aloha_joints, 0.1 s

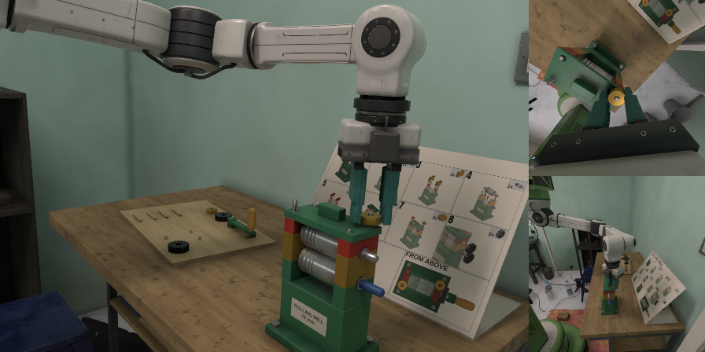R joints 74 80 85 67 -79 -91 62, 120 -549 217, 0 0 -100, -39 -92 0, 28. Torso joints 500. Base. Camera -355 -210 393, 91 -35 -23, -35 -93 4
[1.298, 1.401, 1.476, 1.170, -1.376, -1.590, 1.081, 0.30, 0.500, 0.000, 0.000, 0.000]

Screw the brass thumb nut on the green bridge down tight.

[1.296, 1.412, 1.496, 1.168, -1.395, -1.575, 1.614, 0.00, 0.501, 0.000, 0.000, 0.000]
